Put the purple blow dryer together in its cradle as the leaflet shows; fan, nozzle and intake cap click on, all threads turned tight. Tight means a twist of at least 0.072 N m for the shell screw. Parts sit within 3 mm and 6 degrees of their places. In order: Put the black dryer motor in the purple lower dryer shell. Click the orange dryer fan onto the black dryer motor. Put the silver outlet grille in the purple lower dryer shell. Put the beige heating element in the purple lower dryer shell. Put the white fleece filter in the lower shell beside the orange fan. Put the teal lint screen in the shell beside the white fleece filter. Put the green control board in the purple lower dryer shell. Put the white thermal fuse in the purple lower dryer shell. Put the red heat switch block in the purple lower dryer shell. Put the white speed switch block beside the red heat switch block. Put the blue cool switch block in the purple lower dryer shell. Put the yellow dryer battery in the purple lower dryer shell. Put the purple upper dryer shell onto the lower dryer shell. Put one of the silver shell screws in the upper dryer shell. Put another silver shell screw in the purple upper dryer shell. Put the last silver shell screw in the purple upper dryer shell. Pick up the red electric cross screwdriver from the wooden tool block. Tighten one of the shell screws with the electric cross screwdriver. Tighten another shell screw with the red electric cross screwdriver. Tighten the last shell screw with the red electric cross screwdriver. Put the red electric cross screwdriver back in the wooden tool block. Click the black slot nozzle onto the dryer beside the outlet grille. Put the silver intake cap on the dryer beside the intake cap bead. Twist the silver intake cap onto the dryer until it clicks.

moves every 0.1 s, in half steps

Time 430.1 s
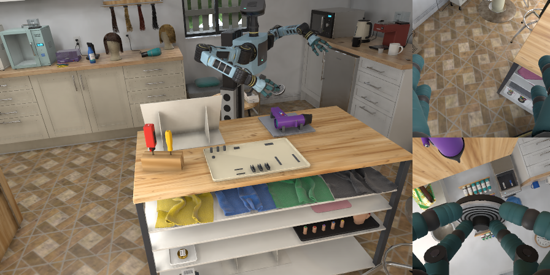C527 R583634645585547525492465593030t518477609i519523609m481517636r481483636e489588688 L696616786555561443428500431112t519566631i519434631m481434631r481566631e633598885

R492500495567538520500
R492498495567538520500
R492498495566538518500
R492498495566538518500
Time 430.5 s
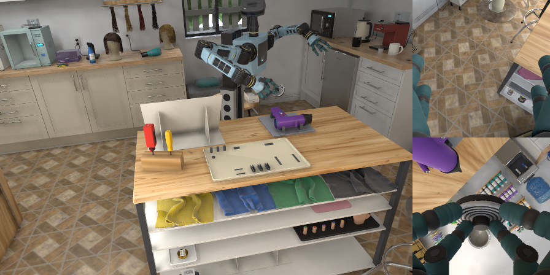C527 R582634644585547524516433573030t518477609i519523609m481517636r481483636e491583688 L696616786555561443428500431112t519566631i519434631m481434631r481566631e633598885

R492500495566540518500
R491500493567540520500
R491500493567540520500
R491502493567538520500
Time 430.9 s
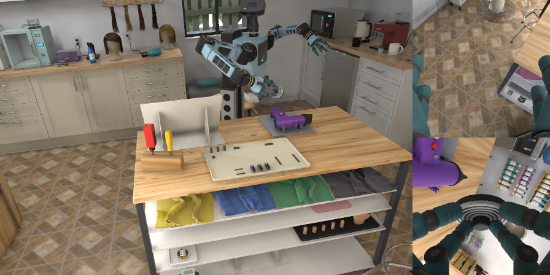C527 R581634643585547523537415537030t518477609i519523609m481517636r481483636e493578687 L696616786555561443428500431112t519566631i519434631m481434631r481566631e633598885

R491506493566538518500
R491510493566538518500
R489518493566540518500e515480490
R489522493562538517500
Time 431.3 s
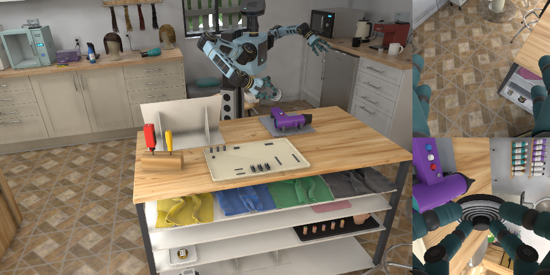C527 R579636642586547522549413495030t518477609i519523609m481517636r481483636e496573686 L696616786555561443428500431112t519566631i519434631m481434631r481566631e633598885

R492518496545528513500
hold
R498504501
R500500500503502501500
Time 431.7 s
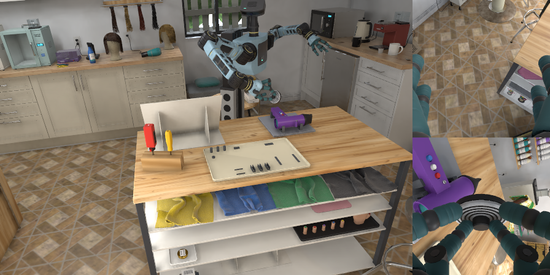C527 R578638641585547521551417477030t518477609i519523609m481517636r481483636e497571685 L696616786555561443428500431112t519566631i519434631m481434631r481566631e633597885

hold
hold
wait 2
R496514500521512505500
R492530496542526510500
